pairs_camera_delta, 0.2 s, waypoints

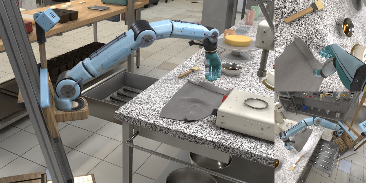R 383 -76 1788, -9 99 -8, 44 11 89, 60, tips 15 9 124, 21 84 126, 4 84 126, -12 84 121, -28 86 109. Camera 889, 2 -91 -42

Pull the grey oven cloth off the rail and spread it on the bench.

position x=+0 y=-20 z=-11 rotation rx=+6.4 ry=+1.7 rz=-3.3 grip=+1 thumb thumb_x=+0 thumb_y=+0 thumb_z=+0 index index_x=+0 index_y=+0 index_z=+0 middle middle_x=+0 middle_y=+0 middle_z=+0 ring ring_x=+0 ring_y=+1 ring_z=+0 little little_x=+0 little_y=+0 little_z=+0
